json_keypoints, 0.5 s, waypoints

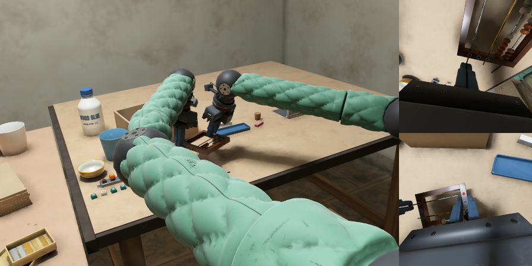R 1075 -66 77, 40 17 -90, 39 -92 0, 12. L 1037 72 78, -7 18 -98, -92 -39 0, 2. Camera 18 431 597, 84 -36 -41, -42 -90 -8
{"right": {"points": [1026.9, -86.2, 185.4, 1069.0, -51.0, 77.5, 1081.3, -80.3, 77.4]}, "left": {"points": [1045.9, 51.1, 195.5, 1027.4, 68.1, 77.6, 1047.5, 76.5, 77.7]}}

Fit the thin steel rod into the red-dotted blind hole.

{"right": {"points": [1027.0, -85.4, 185.6, 1071.3, -55.6, 77.7, 1079.1, -74.0, 77.6]}, "left": {"points": [1049.3, 43.6, 195.8, 1031.3, 60.8, 77.9, 1050.0, 68.7, 78.0]}}
